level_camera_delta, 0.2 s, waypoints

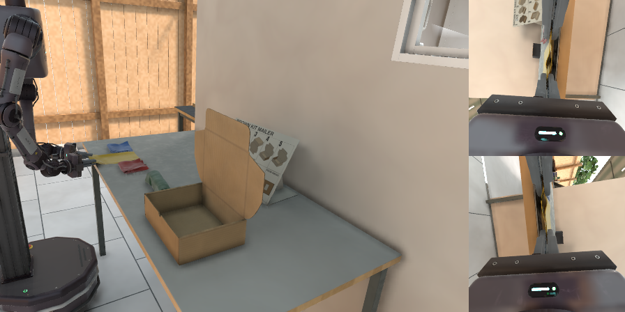R -667 643 1548, 57 11 81, 10 -99 6, 3. L -715 643 1627, 98 11 16, -10 99 -6, 3. Base. Camera 1461, 2 34 94, 100 -6 0

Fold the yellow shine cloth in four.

R500490500495499507497 L502490500494500507498 B500500500
